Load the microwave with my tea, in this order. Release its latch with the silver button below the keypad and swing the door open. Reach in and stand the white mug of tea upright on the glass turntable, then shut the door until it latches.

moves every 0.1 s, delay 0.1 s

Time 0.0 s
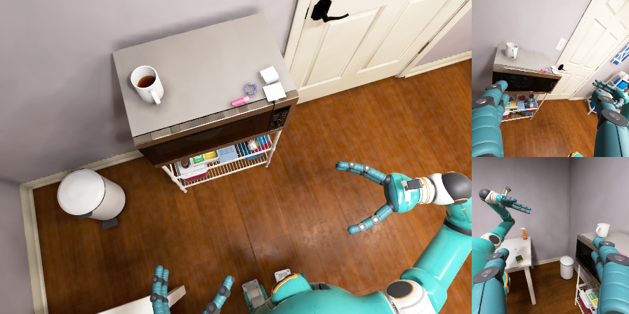C573 R563674279401508493493501600126t500425646i512574647m488574647e665727266 L477656235520528594592462492126t500575645i512426647m488426647e411690170

hold
R499505502e496508504 L499505502499500500500
R499514503499500500500e489522511 L499513504e498511511
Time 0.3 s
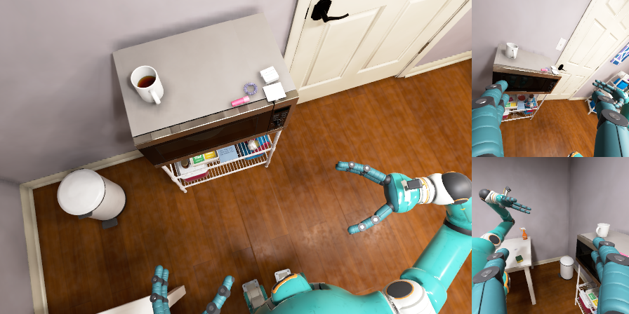C573 R563674279401508493493501600126t500425646i512574647m488574647e665727266 L477656235520528594592462492126t500575645i512426647m488426647e411690170

R499522503498500499500e485534516 L499521505499500499500e497519517
R500524502e485536516 L499523502e497522516
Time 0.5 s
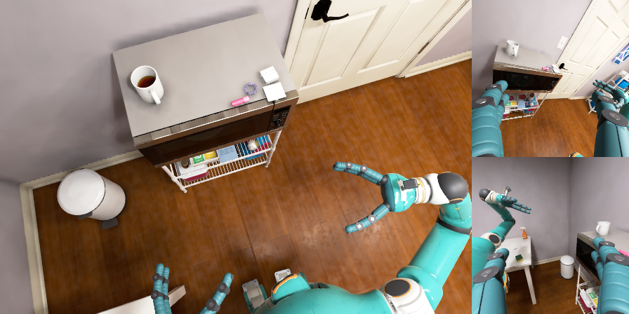C573 R563679280401508493493502600126t500425646i512574647m488574647e662732268 L477660237520529594592461493126t500575645i512426647m488426647e411692172

R500520498e487532514 L500521498e498520513
R501515496501500501500e489526514 L501516496501500501500e499516510
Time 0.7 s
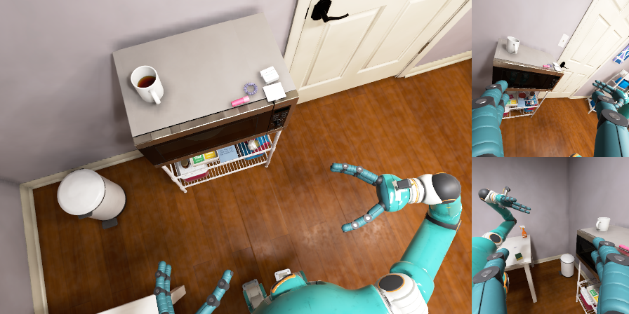C573 R563684280401509493493503600126t500425646i512574647m488574647e659740271 L477665237520529593592461493126t500575645i512426647m488426647e410697176

R501507496502500501500e491517515 L502508496501500501500e501509505
R501501497e493507511 L502501497
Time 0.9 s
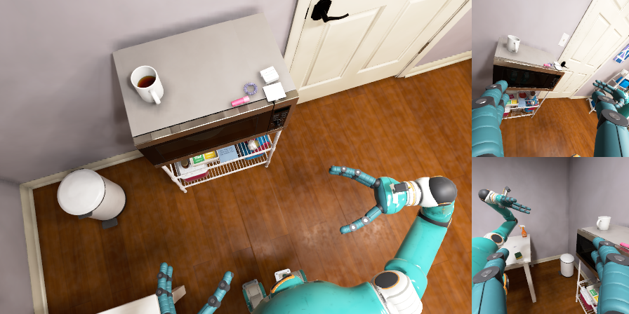C573 R563687280401508493493502600126t500425646i512574647m488574647e657746274 L477669236520529594592461493126t500575645i512426647m488426647e410701178

L501498498501500500500
hold
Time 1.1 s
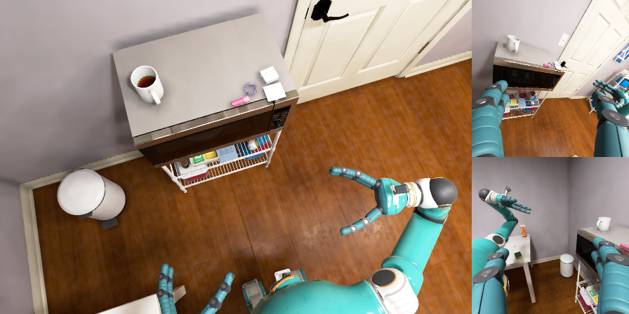C573 R563686279401508493493501600126t500425646i512574647m488574647e655748277 L478668235519528594592462493126t500575645i512426647m488426647e410701178

hold
R500501501
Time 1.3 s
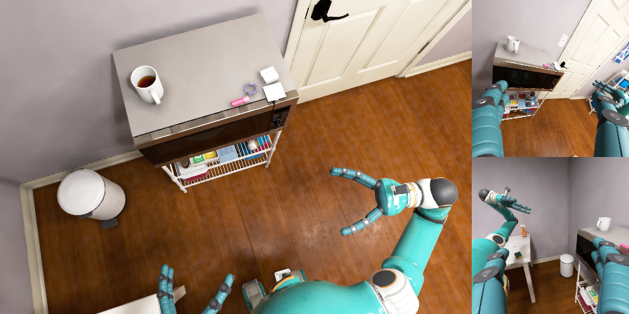C573 R563686279401508493493501600126t500425646i512574647m488574647e655748277 L478668235520528594592461492126t500575645i512426647m488426647e410701178

R499503503500501499500 L498503504498501498500
R497508508499503496500 L496509512496503494500
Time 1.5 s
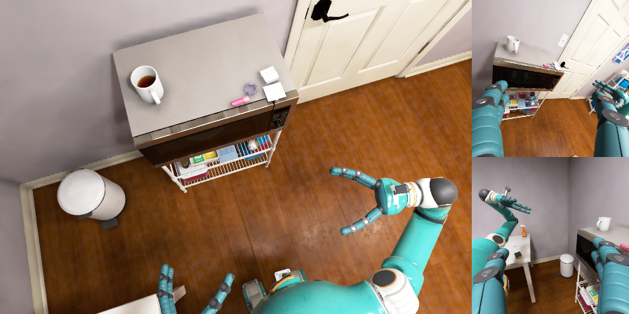C573 R563687279401508494494501600126t500425646i512574647m488574647e655748277 L477669236520529594591460492126t500575645i512426647m488426647e410702179

R494513514499505492500 L493515521493504490500
R493517519499507490500 L492519527491504487500
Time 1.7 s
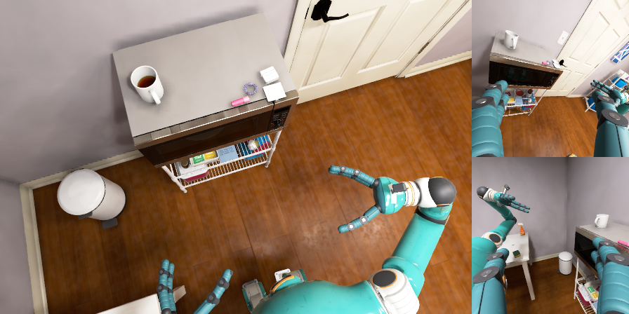C573 R562689281401512496496502600126t500425646i512574647m488574647e656747277 L477671239524531592589456491126t500575645i512426647m488426647e409704180

R493519521498508490500 L492520529490505486500
R493522523498509490500 L493520530490505486500
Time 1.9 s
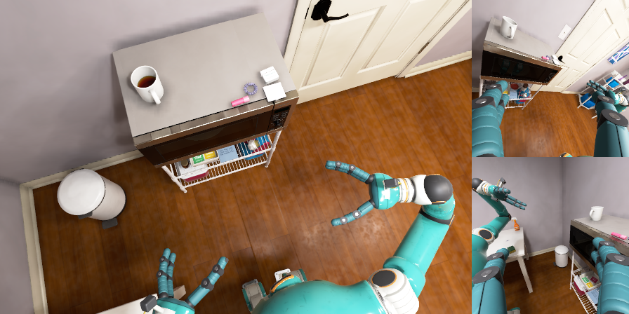C573 R561693286402520501502503600126t500425646i512574647m488574647e658744276 L475675245530534589584446492126t500575645i512426647m488426647e408710183

R493524525499509489500 L494519531489505486500
R493526527499509489500 L494518532488504485500
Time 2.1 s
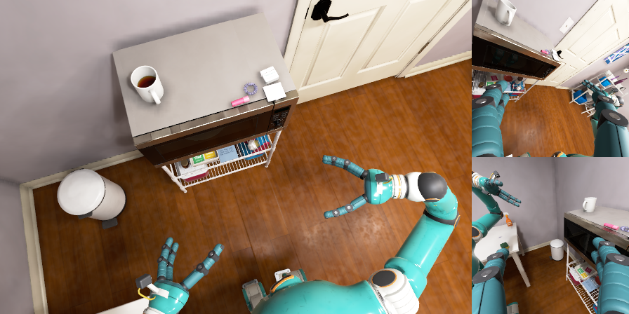C573 R559698291404527507508504600126t500425646i512574647m488574647e659741275 L473679252538538585577437494126t500575645i512426647m488426647e408715186

R494527528499509490500 L495517532488503486500
R495528528499509491500 L497516531488502487500
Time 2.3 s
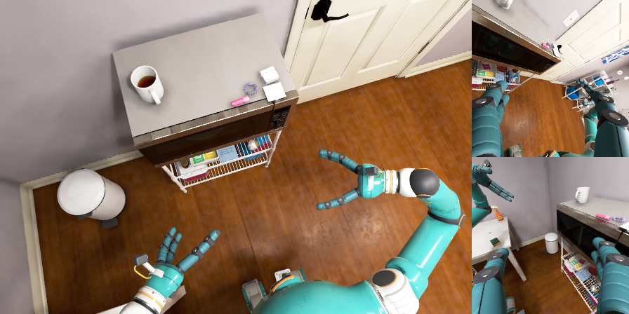C573 R558704297407535513515504599126t500425646i512574647m488574647e661738275 L472683259545541580569428498126t500575645i512426647m488426647e408719187

R497529527499509492500 L499515531488502487500
R498530526499509493500 L499513530487501486500
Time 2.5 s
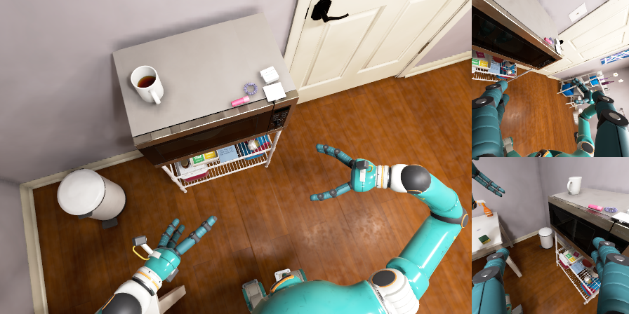C573 R557710303411541519522503598126t500425646i512574647m488574647e662736275 L472687266550543575562422504126t500575645i512426647m488426647e408719188

R498530527500508493500 L500511529486499487500
R499530527500508494500 L501510528486498488500e501490513
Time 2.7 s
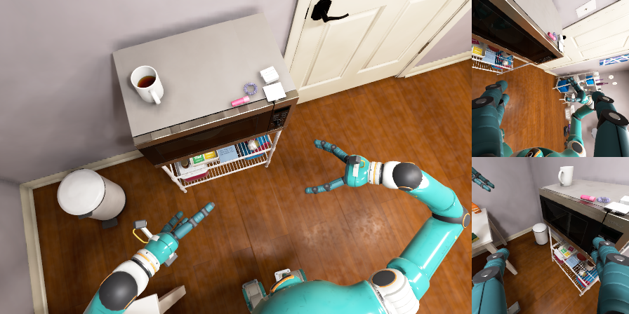C573 R556717309414546524528502596126t500425646i512574647m488574647e662735274 L471690272555545570553416512126t500575645i512426647m488426647e408718189

R501530527500508495500 L501509527486498488500
R501531526500508496500 L502508526486497489500
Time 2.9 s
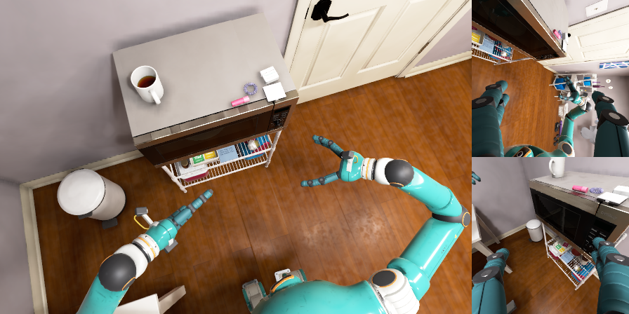C573 R556724315418550529534501594126t500425646i512574647m488574647e662735274 L472692278559547566545414522126t500575645i512426647m488426647e408715192

R501531526500508496500 L504507525485496490500
R502531526501508497500 L505505526484496491500
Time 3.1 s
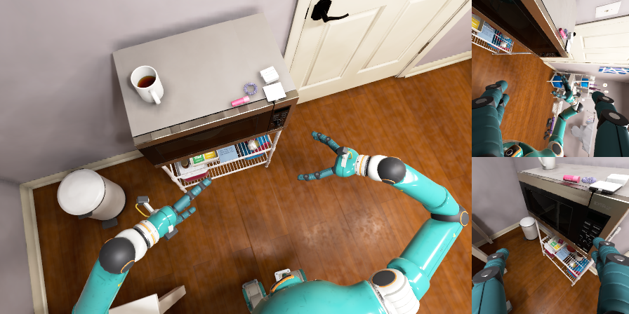C573 R557731321421552533539500592126t500425646i512574647m488574647e662736274 L472694284561549562538413532126t500575645i512426647m488426647e408714196

R502531526501509497500 L506503527484496493500
R502531526501509497500 L507502528483496494500
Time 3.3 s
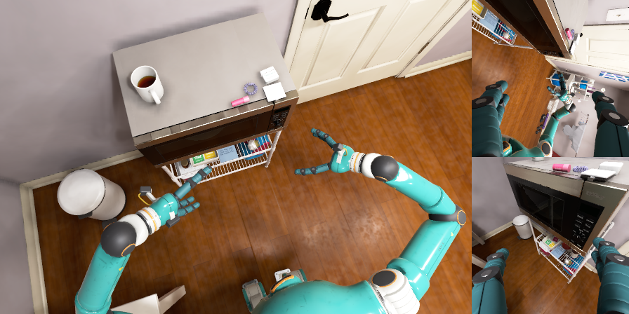C573 R557738327425554538544498590126t500425646i512574647m488574647e661738274 L473695290563553557531416544126t500575645i512426647m488426647e410713204

R501530526501509497500 L508501528483495495500
R501531525501509497500 L509500528483495496500
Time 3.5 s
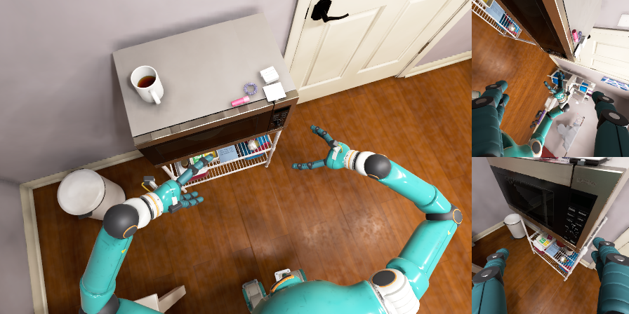C573 R558744333429555544550497586126t500425646i512574647m488574647e660740275 L475695296564557551525421556126t500575645i512426647m488426647e412711212

R501531525501510497500 L510501529483495497500
R501532526502510498500 L510502530483494498500
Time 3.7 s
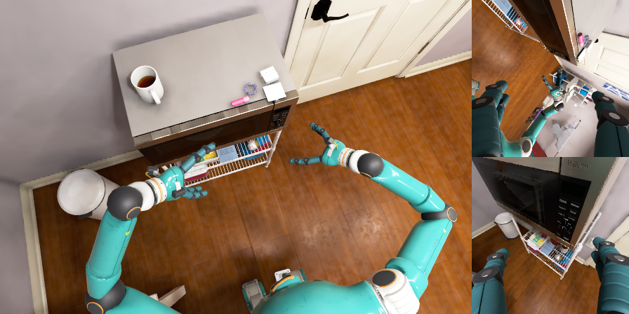C573 R558751339433556549556495583126t500425646i512574647m488574647e658743276 L477695302564561546521428567126t500575645i512426647m488426647e416709221

R501532525503510498500 L510502530482494498500
R501532525503511498500 L511503529482494498500
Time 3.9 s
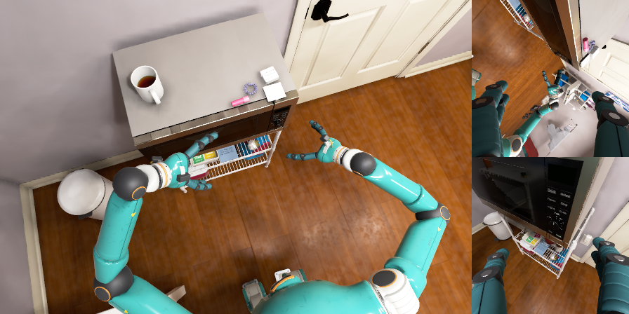C573 R558758345438556554562493578126t500425646i512574647m488574647e656747276 L479696308564566540516438577126t500575645i512426647m488426647e421707229

R500532525503512498500 L512506530483494499500
R500532524503512498500 L512508531483493499500
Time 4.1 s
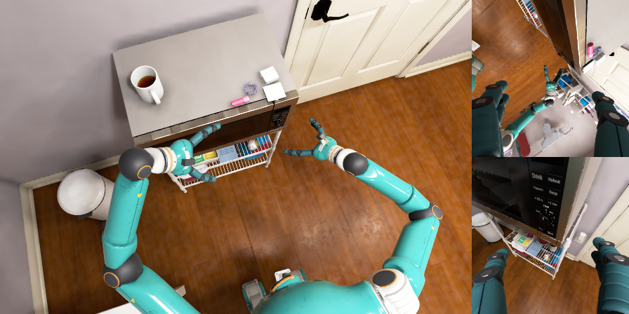C573 R558765350444556561568490573126t500425646i512574647m488574647e653752277 L481697314563570533512449585126t500575645i512426647m488426647e427703237

R500530523504512499500 L512511531484493498500
R499527521504511499500 L512514531485493498500
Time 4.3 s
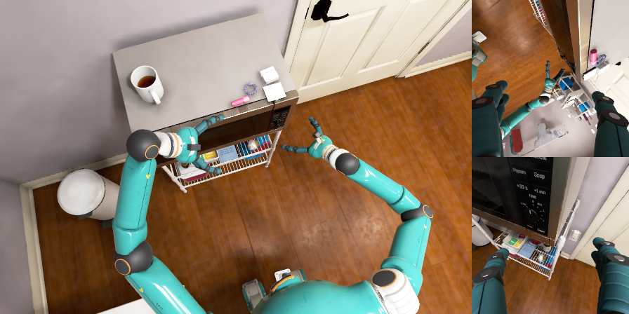C573 R559772356450555567574488566126t500425646i512574647m488574647e649757277 L484699321563573526507461592126t500575645i512426647m488426647e434700244

R499524517503509499500 L511515527487494499500
R500518513503507499500 L509513520490495500500
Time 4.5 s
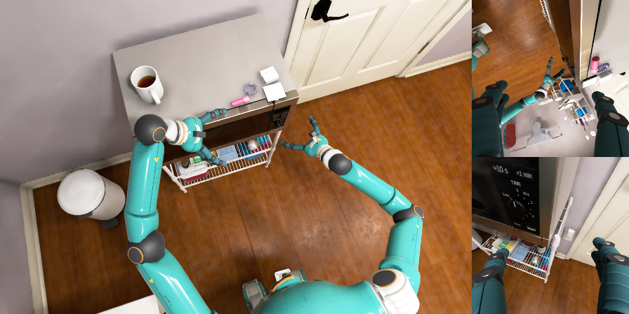C573 R558778360456554572579485560126t500425646i512574647m488574647e645762277 L487703328563575521502471596126t500575645i512426647m488426647e442698251

R500513508503505499500 L506509513494496500500
hold
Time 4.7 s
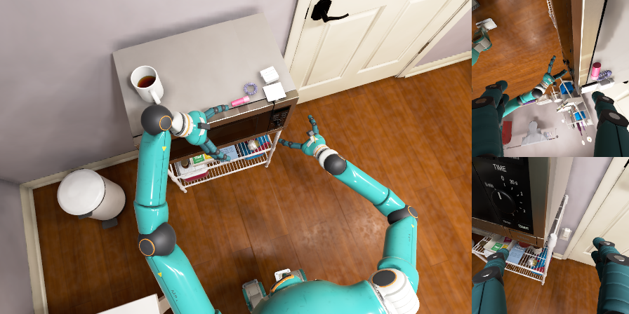C573 R559782363459552575581484556126t500425646i512574647m488574647e642765276 L488705331563576518499478598126t500575645i512426647m488426647e449697255

R499502501500501500500 L500501501
R500500500 L499500500500500500500
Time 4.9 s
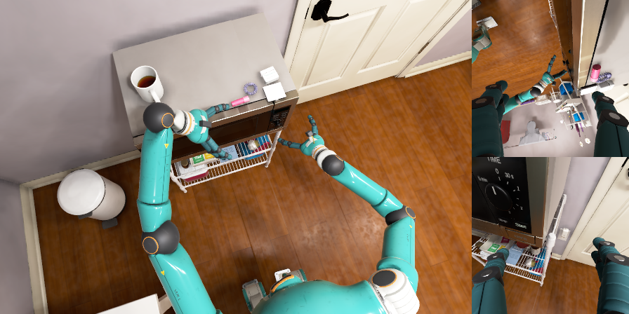C573 R559782363461552576582483554126t500425646i512574647m488574647e640767276 L489706332563576518498479598126t500575645i512426647m488426647e451696256

hold
hold
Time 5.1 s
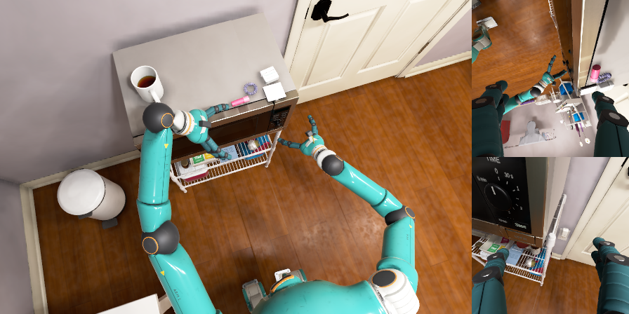C573 R558783363461552576582483554126t500425646i512574647m488574647e640767276 L488706332563576517498479598126t500575645i512426647m488426647e451696256

R500505509499502503500
R500509516499505506500
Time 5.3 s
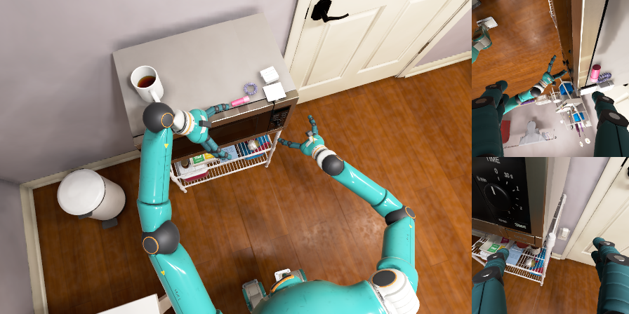C573 R559783364461552576583484554126t500425646i512574647m488574647e640767276 L489706332563576517498479598126t500575645i512426647m488426647e451696256

R499509517499505506500
R498506515499503504500
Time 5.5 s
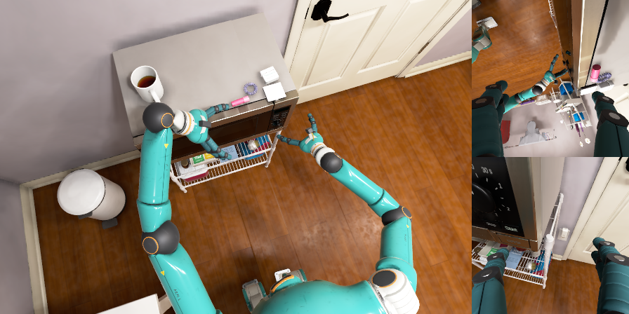C573 R558785368461551577585488551126t500425646i512574647m488574647e638769276 L488706332563576517498479598126t500575645i512426647m488426647e451696256

R497503513
R496501512
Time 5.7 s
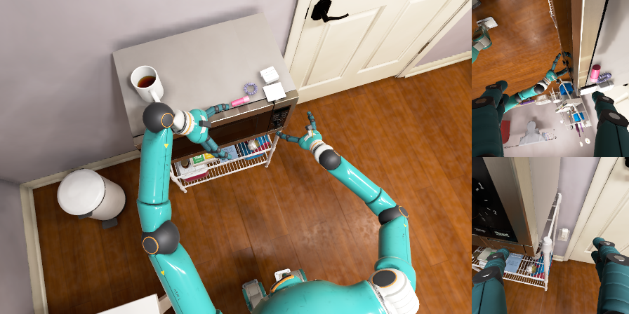C573 R558786371461550577587491549126t500425646i512574647m488574647e636769277 L489706332563576517498479598126t500575645i512426647m488426647e451696256

R496500512
R496499513
